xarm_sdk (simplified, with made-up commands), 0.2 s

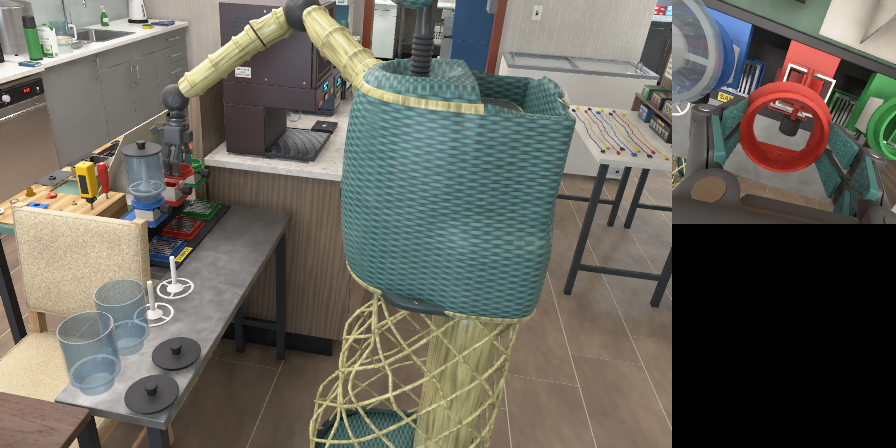R 780 -478 256, 3 4 -100, -5 -100 -5, 85. Base. Camera 126 1157 952, 6 -88 -46, -99 -10 4
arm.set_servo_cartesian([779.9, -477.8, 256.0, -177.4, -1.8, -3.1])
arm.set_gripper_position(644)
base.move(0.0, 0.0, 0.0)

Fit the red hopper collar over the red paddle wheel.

arm.set_servo_cartesian([811.9, -493.6, 252.2, -177.0, -2.4, -4.6])
arm.set_gripper_position(570)
